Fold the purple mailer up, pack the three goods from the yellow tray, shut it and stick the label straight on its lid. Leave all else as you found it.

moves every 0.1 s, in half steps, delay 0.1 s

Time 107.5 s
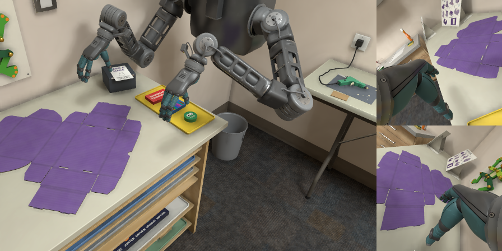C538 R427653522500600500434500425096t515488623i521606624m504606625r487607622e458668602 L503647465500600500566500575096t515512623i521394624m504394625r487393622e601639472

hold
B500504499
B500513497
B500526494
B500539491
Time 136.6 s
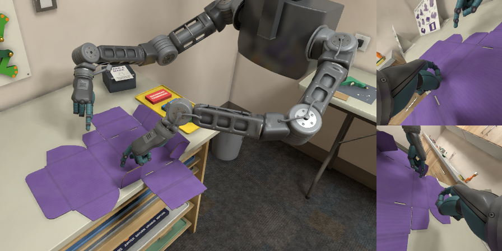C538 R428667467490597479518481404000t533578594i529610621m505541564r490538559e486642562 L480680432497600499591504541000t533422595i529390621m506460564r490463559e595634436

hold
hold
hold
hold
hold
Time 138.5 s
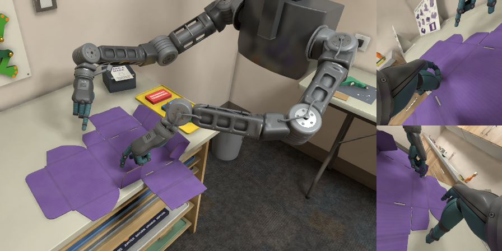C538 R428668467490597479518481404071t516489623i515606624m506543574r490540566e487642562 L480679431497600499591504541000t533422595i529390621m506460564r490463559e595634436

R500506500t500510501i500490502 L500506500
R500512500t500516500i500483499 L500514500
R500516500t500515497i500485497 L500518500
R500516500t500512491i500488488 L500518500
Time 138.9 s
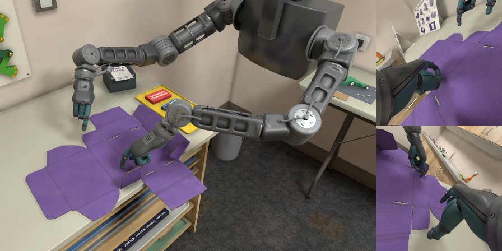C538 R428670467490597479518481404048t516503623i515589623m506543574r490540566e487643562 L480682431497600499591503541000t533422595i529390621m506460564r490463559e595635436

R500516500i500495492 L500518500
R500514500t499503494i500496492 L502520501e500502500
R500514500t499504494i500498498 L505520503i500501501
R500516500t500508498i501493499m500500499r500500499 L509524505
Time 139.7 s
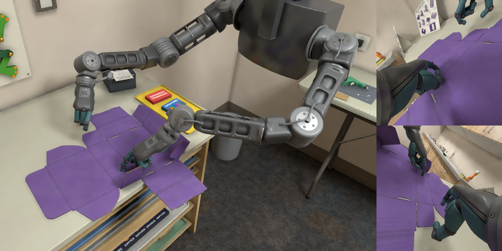C538 R428675467490597479518481404030t515516611i516577612m506544573r490541566e488644562 L481685432493600498591507541000t533422595i528387620m506460564r490463559e597636436

R499514502r500500501 Li501505502
R499514502m500500502r500500502
R502516501 Li501506503
R502516501
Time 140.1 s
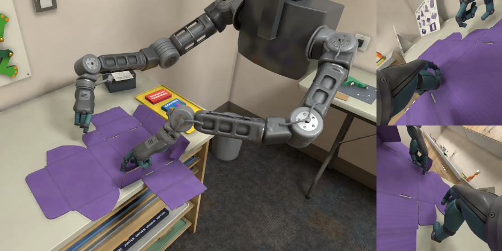C538 R428679467490597479518481404034t515513609i516580610m506544574r490540566e488645562 L481685431493600498591507541000t533422595i529388620m506460564r490463559e597636436

R501516503 Li501506503
R501514503
R501510503 Li500507502
hold
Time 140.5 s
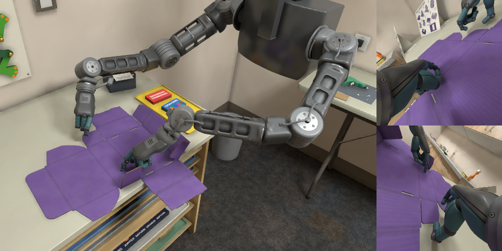C538 R428681467490597479518481404034t515513609i516581610m506544574r490540566e489646562 L480685431493600498591508541000t533422595i529388621m506460564r490463559e597636436

hold
Li500507503
Li500508503
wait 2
Li500509503
hold
R502502505
hold
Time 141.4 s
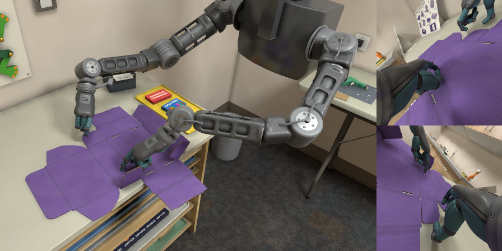C538 R428681467490597479518481404034t515513609i516581610m506544574r490540566e489646562 L480684431493600498591508541000t533422595i529389621m506460564r490463559e597636436

R502502504 Li500509503
hold
Li500510503
R499508502
R494520503500498500500
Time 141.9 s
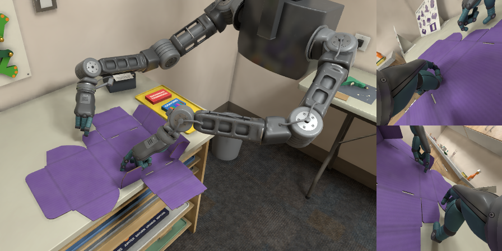C538 R428682467490597479518481404034t515513609i516581610m506544574r490540566e489646562 L480684431493600498591508541000t533422595i529389621m506460564r490463559e597636436

R495524502
R503518495500498500500 Li500510503
R510508490
R513502489 Li500511504
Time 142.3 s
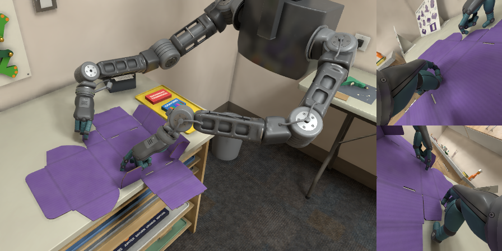C538 R427685466490597478519480404034t515513609i516581610m506544574r490540566e489645561 L480684431493600498591507541000t533422595i529389621m506460564r490463559e597636436

R511498493
R506494497
R505490498t501501500
R505488498
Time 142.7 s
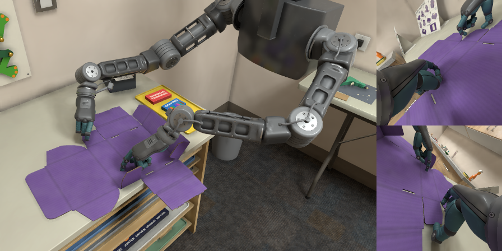C538 R428684465490597478519481404035t514512609i516581610m506544574r490540566e490645560 L480684431493600498591508541000t533422595i529390621m506460564r490463559e597636436

R505486498 Li500511503
R505484498t502502500
R506480497
R509476496t502503499
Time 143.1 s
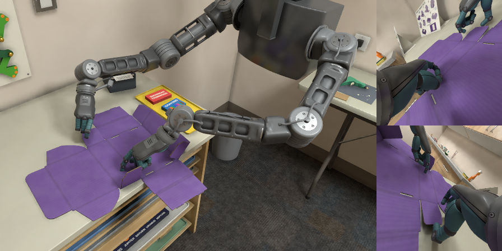C538 R429681465490597478519481404035t515512610i516581610m506544574r490540566e489645560 L480684431493600498591508541000t533422595i529390621m506460564r490463559e597636436

R512470491
R516470488
R519472483
R520474481
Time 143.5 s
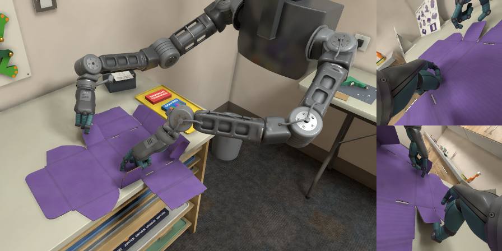C538 R430674463490597478519481404034t515513609i516581610m506544574r490540566e489644559 L480684431493600498591508541000t533422595i529390621m506460564r490463559e597636436

R514482487
R502496505
R487518523
R475540536
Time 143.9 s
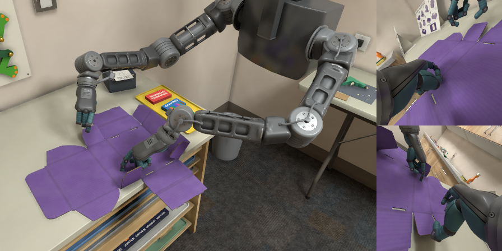C538 R431673463490597478519481404032t516515609i516581610m506544574r490540566e489643559 L480684431493600498591508541000t533422595i529390621m506460564r490463559e597636436

R477542533t499499500
R489526519 L509520505
R499508506
Li500512504
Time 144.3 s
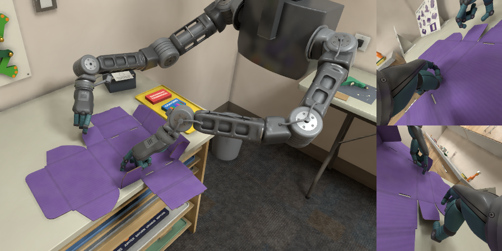C538 R427678467490597478519480404033t515514609i516581610m506544574r490540566e488644561 L480684431493600498591507541000t533422595i529390621m506460564r490463559e597636436

hold
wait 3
R503524502
R508540498
R517536487
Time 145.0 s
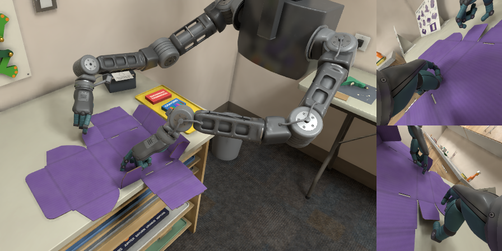C538 R427681466490597478519481404033t515514609i516581610m506544574r490540566e489645561 L480684431493600498591507541000t533422595i529390621m506460564r490463559e597636436

R525510475
R526488474
R524476477 Li499512503
R523466481496496500500
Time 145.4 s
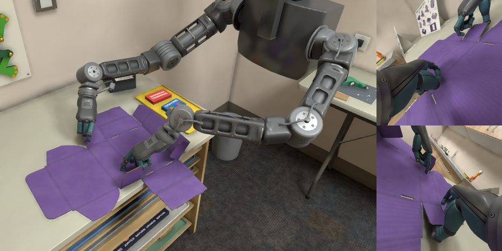C538 R432682462490597478519481404033t515514609i516581610m506544574r490540566e490646558 L480684431493600498591507541000t533422595i529390621m506460564r490463559e597636436

R523462479494494499500
R527464476492492498500
R530470471491492500500
R535480467491492500500
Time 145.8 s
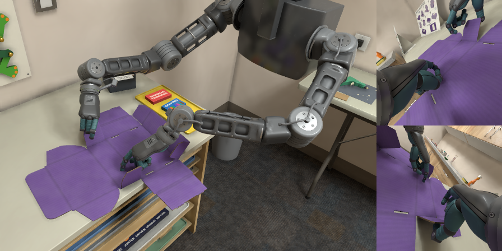C538 R436674456492596473523476406034t515513609i516581610m506544574r490540566e491645556 L480684431493600498591507541000t533422595i529390621m506460564r490463559e597636436

R538490466492492498500
R538500466490492497500 Li500512504
R538510466490492497500t500500501
R537522468492492498500
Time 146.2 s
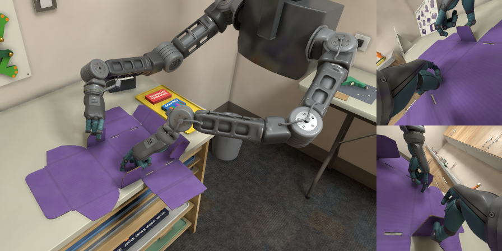C538 R443672449494594467528469409034t515513609i516581610m506544574r490540566e494646553 L480684431493600498591507541000t533422595i529390621m506460564r490463559e597636436

R533528470492492498500 Li499513504
R527536476492494498500t501500500
R521534484492494498500
R506494501
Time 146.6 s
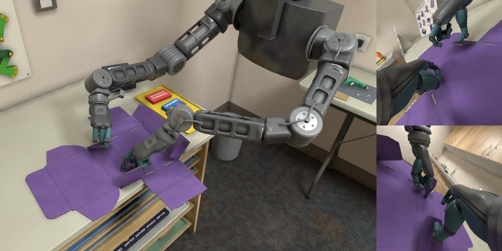C538 R449678442498592461532464413034t515513610i516581610m506544574r490540566e497647549 L480684431493600498591508541000t533422595i529390622m506460564r490463559e597636436

R489446519498498499500
R465422545t501501499
R455430559t500501499
R467458546
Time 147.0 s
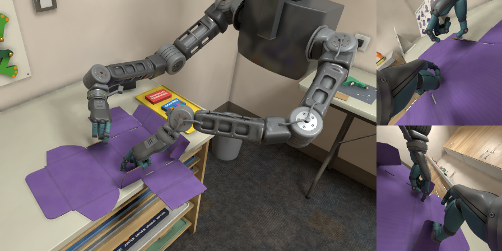C538 R445668447498592460533463414034t516513609i516581610m506544574r490540566e493644553 L480684431493600498591508541000t533422595i529390622m506460564r490463559e597636436

hold
Li500512503
hold
hold
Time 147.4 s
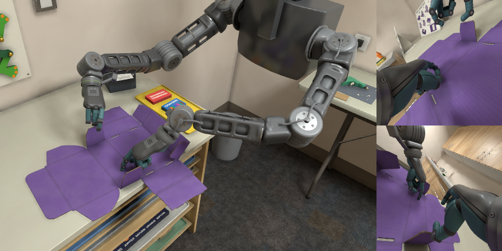C538 R442664451499592460533463414033t516514609i516581610m506544574r490540566e492644554 L480684431493600498591508541000t533422595i529390621m506460564r490463559e597636436

R502502504
hold
R510502503502500501500 L508510502
R529502505508498502500 L506476497499504493500
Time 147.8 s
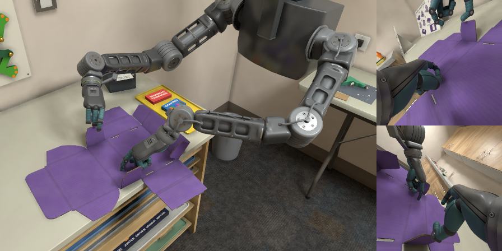C538 R442664451499592460533463414033t516514609i516581610m506544574r490540566e492644554 L480684431493600498591507541000t533422595i529390621m506460564r490463559e597636436

R550502505515496502500 L501446489496512495500
R560502504520494502500 L495438481488526505500i500502501
R559500501520494502500 L490450473484538512500i500491498
R558500503520494502500 L490458469480544514500i500490497
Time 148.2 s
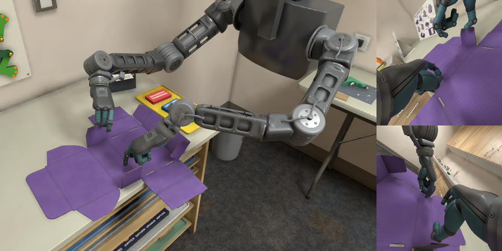C538 R450664452498595468536471411033t515514609i516581610m506544574r490540566e493647556 L480676429493600495594509533000t533422595i528401625m506460564r490463559e597633434

R561502507520496502500 L488456468479546516500i500492497
R559500506519496504500 L487454465481546517500
R558500503519494504500 L487454463481546517500e511476485
R558502503520494502500 L487454463478544518500
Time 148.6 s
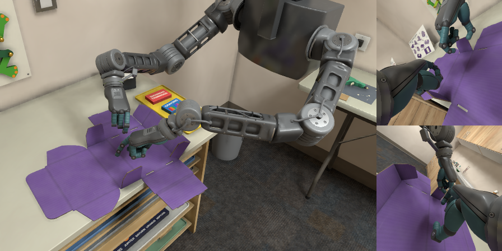C538 R464664454496598483540486409033t515514609i516581610m506544574r490540566e494649556 L477666421477596485597523495000t533422595i529390621m506460564r490463559e601628429

R558502503520496502500 L488454464478546518500
R557502505520496502500 L488456464479546516500
R551500504517496503500 L488460468482540515500
R530500501511496501500 L492476482488524509500
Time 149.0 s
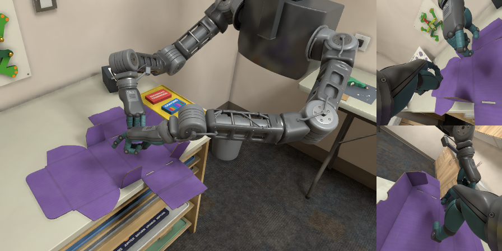C538 R476665455495600496543499410033t515514609i516581610m506544574r490540566e495649554 L474656414460590482587531462000t533422595i529390621m506460564r490463559e600626430

R511500501
hold
hold
hold
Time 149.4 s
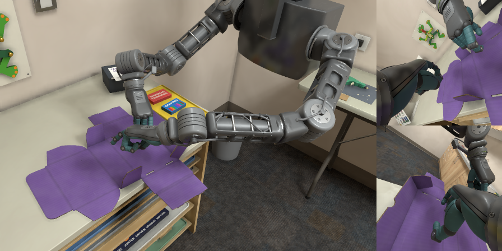C538 R478665456494600499544502410033t515514609i516581610m506544574r490540566e496649554 L473654412456588481583532455000t533422595i529390621m506460564r490463559e599626430

hold
hold
R498500499
R499500497
hold
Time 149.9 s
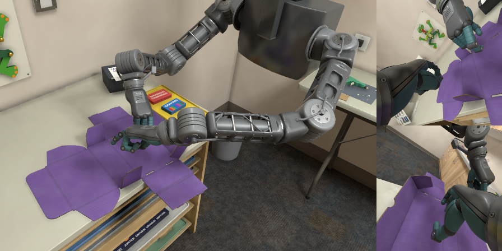C538 R478665456494600499544502410033t515514609i516581610m506544574r490540566e496649554 L473654412457588481583532455000t533422595i529390621m506460564r490463559e599626430

hold
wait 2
Lt499510511i497501501m500500501
Lt496535527i493502502m500499504r500499502
Lt490562530i489504502m500498507r500499504
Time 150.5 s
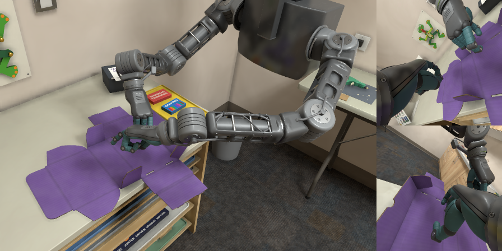C538 R478664455494600499544502410033t515514609i516581610m506544574r490540566e496649553 L473654412457588481584532455000t532427601i527390622m506460564r490463559e599626430

Lt487567519i490504502m501499506r500499505
Lt487551504m500497507r500499504
Lt491533496r500498504
Lt495517496
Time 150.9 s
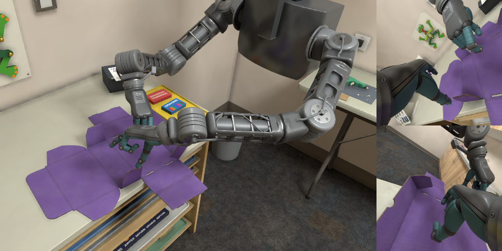C538 R478665455494600499544502410033t515514609i516581610m506544574r490540566e496649553 L473654412457588481584532455059t518500626i516394624m506457573r490461564e599626430

hold
Rt500499501i500500501
Rt500497505i500504506m500500506r500499502
Rt502490512i501513513m499505525r500499518
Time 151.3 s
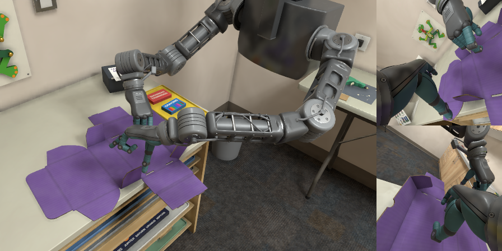C538 R478665455494600499544502410034t515513610i515581611m506544575r490540566e496649553 L473654412457588481584532455072t515512623i515394624m506456574r490460566e599626430

Rt499482513i503520512m498529544r498515543
Rt498480508i504515507m496552541r497547552
Rt500485502i505510501m498554523r497560534
Rt500493499m501530505r500545511
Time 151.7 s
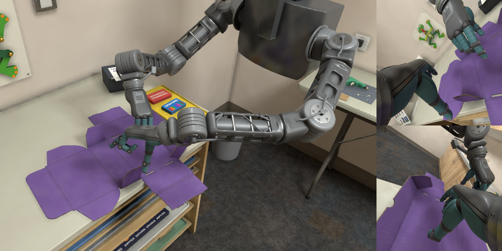C538 R478665455494600499544502410085t515492624i519603625m503582624r487569620e496649553 L473654412457588481584532455072t515512623i515394624m506456575r490460566e599626430

Rm501515500r501521499
Rr500512498
Rt500499500
R500508500t500504502i500495501m501496500r500499499 Lt500494502i500506502
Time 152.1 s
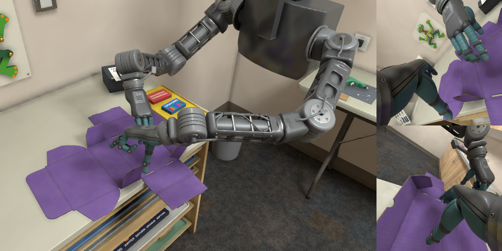C538 R478665455494600499544502410096t515488623i521606624m504605626r487605622e496649553 L473654412457588481584532455072t515512623i515394624m506456574r490460566e599626430

R498534499t500509503i500498501m500498500r500496500 L500504500t500489501i500511501
R498564499t500504501i500497501m500497500 L500506500t500489501i499511501
R500580500 L500510500t500489500i500511500
R502580501 L500508500t500490500i500512500
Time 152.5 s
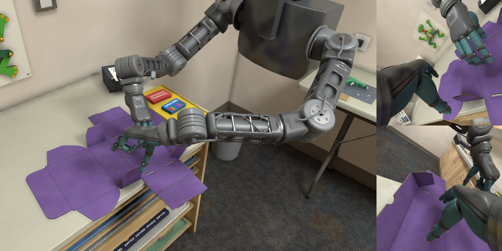C538 R478671455495600499544502410093t515494625i521603625m504603626r487602622e497651554 L473655412457588481584532455056t515502625i515405625m506456575r490460566e599626430

R500566500m500499500 L500508500t500489500i500512500
R500548500 L499508502t500489500i500511500
R499528502 L499510502t500490500i500512500
R500526504 L502510501t500491500i500510500
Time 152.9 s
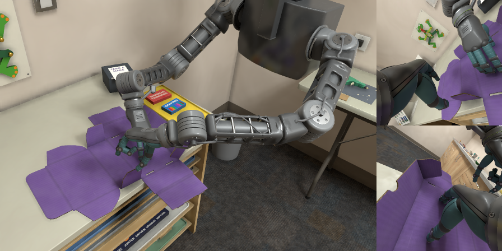C538 R478683455495600497544499410093t515492624i521601626m505600624r487602622e499655557 L473657412457588481583532455034t515487625i515421626m506456574r490460566e599627430

Ri500501499 L503510499t500491500i500505500
Rm498502501 L502508501t500499499i500505499
Ri499501499m498503502 L501508503t501487497i502517496m500500498r500500498
L502508501t500495499i500505499m501500500r500500499
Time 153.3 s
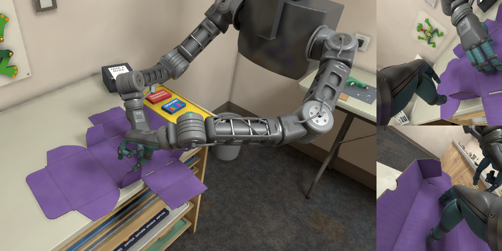C538 R478683454495600497545499411093t515492624i521601625m505599624r487602622e499655557 L473658412457588481583532455021t515479624i515430625m506456574r490460566e599628431

Rm497504502 L502510501t501484497i501513497m500500498r500500498
L502508501t500504501i499491502m500500501r500500501
Rt499502501m497505502 L502508501
L502508501i499490502
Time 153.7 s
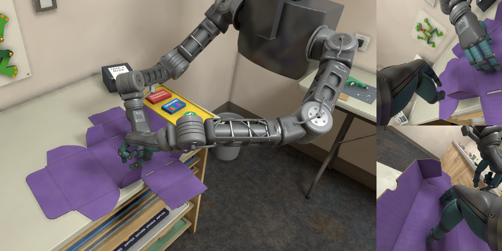C538 R478683455495600496545499411093t515492624i520601625m505599625r487602622e499655557 L473660412457588481583532455005t516468622i516440623m506456573r490460565e599628431

Rm497506502 L502510501
L503510499
Rm496506501 L503510499
L503508499
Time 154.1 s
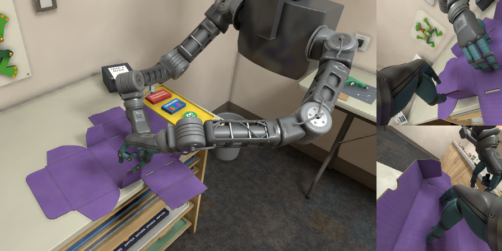C538 R478682455495600496545498411093t515493625i520601625m505600626r487602622e499655557 L473662412456588481583532455018t515477624i515430625m506456574r490460566e599629431

L502508501
Rm496507500 L502508501
L503510499
L503510499
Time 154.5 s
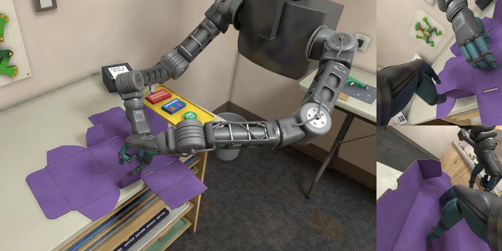C538 R478682455495600496545498411093t515493625i520601625m504600625r487602622e499655557 L473663413457588481583532455019t515477624i515430625m506456574r490460566e599630432

L502508501
Rm498504501 L502508501
hold
Rt498501500
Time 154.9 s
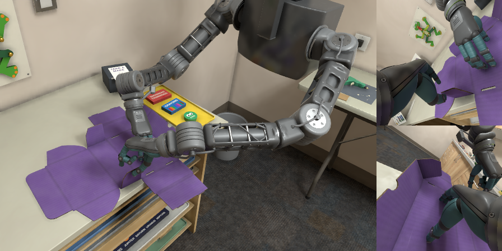C538 R478683455495600496545499410095t515493624i520601625m503603625r487602622e499655557 L473665412457588481583532455019t515477624i515430625m506456574r490460566e599631432

Rm499502502 L502500501
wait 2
Rm500501501
hold
L503502502
Rm500500501
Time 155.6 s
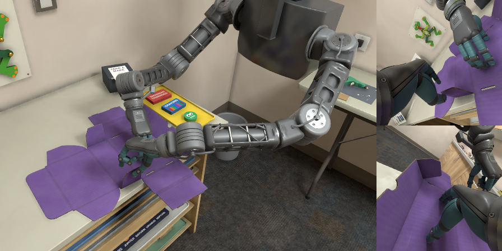C538 R478683454495600496544499410095t515492624i520601625m503603625r487602622e499655557 L473665412456588481583532455019t515477624i515430625m506456574r490460566e599631432

hold
Rm500499501
hold
Li500501500
Rm500499502 L503510502t500497500i500503500
Rm500498502 L504524500t501485497i502515496m500500498r500500498
Rt497503501 L507536499t500497500i500503499m500501500r500501500
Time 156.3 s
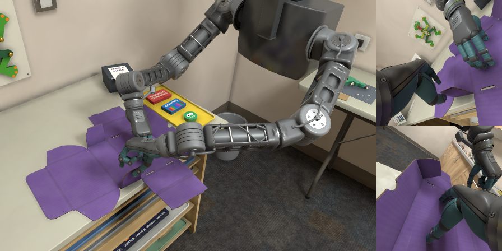C538 R478683454495600496544499410095t515492624i520601625m504603625r487602622e499655557 L473666412456588481583532455018t515476624i516431625m506456574r490460566e599631432

L507538499t501486496i501513496m500500498r500500498
Rm500497502 L505530498t499504501i498495502m500500501r500500501
Lt500493499i500506499m500500499r500499499
Rm501497502 Lt499508503i499492503m500500502r500500502
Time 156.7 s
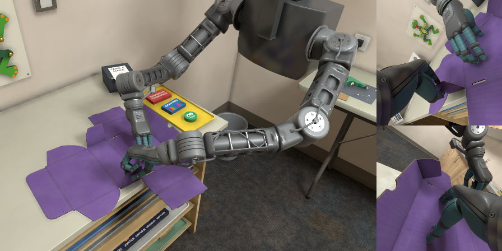C538 R478683454495600496544499410095t515492624i520601625m504603625r487602622e499655557 L474673412457588481584531455003t516466622i516440624m506457573r490460565e599635434

Rt497503500 Lt499504502i499496502m500500501r500500501
Rm501496502 Lt500500501i500500501
Lt500495500i500505500
Lt500494500i500506500
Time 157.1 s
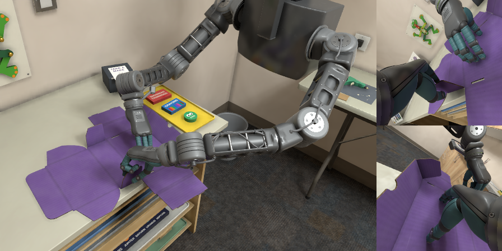C538 R478683454495600496544499410095t515492624i520601625m504603625r487602622e499655557 L474673412457588481583532455006t515468624i516438625m506457574r490460566e599635434

Lt500496500i501505500
Rt497504501m500495502 Lt500496500i501506500
Lt500496500i501506500
Rm500495501 Lt500496500i501505500
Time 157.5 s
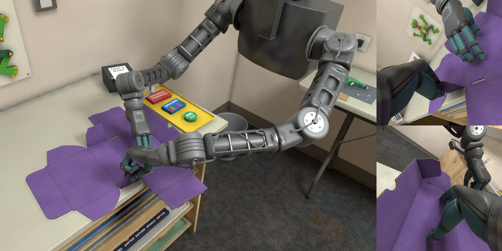C538 R478683454495600496544498410095t515492624i520601625m504603625r487602622e499655557 L474673412457588481583532455000t515463624i516445626m506457574r490460566e599634434

Rt497505501 Lt500493498i501508497
Rt498505501m500494501 Lt502480491i503521490m500500497r500500498
Lt504468483i506531481r500500497
L508494509498502499500t505466481i506533479m500500497r500500497
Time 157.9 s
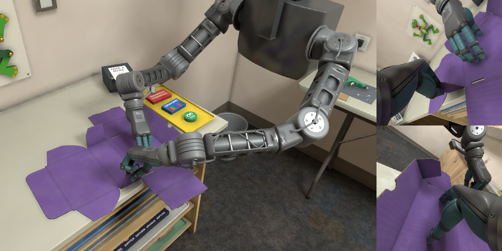C538 R478683454495600496544499410095t515491624i520601625m504602625r487602622e499655557 L474673412457588481583532455000t515461624i517448626m506457573r490460565e599634434

L520486518496504495500m500500497r500500497e522486482
Rt498506501 L528480523494506494500i506533480m500500497r500500497
Rm501493502 L533482528492506493500t507468483m500500497r500500497
L533484530492506493500m500500497r500499497
